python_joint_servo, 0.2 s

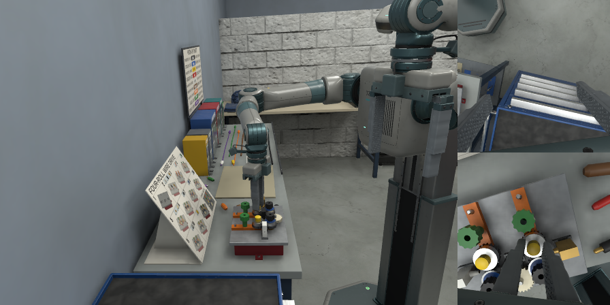R joints 87 17 -97 93 -94 82 124, 603 -13 119, 0 0 -100, -73 -68 0, 26. L joints -16 128 22 96 126 -87 18, 510 492 448, 0 0 -100, 0 100 0, 128. Torso joints 817. Base. Camera 994 969 684, -27 -91 -33, -95 30 -5
right.servo_j([1.517, 0.293, -1.689, 1.623, -1.633, 1.438, 2.156])
right.gripper.move(0.026)
left.servo_j([-0.285, 2.231, 0.380, 1.679, 2.199, -1.525, 0.318])
left.gripper.move(0.128)
torso.move(0.817)
base.move(0.000, 0.000, 0.000)

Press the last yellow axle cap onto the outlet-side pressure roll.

right.servo_j([1.563, 0.294, -1.659, 1.635, -1.589, 1.478, 2.161])
left.servo_j([-0.284, 2.230, 0.380, 1.681, 2.199, -1.525, 0.318])
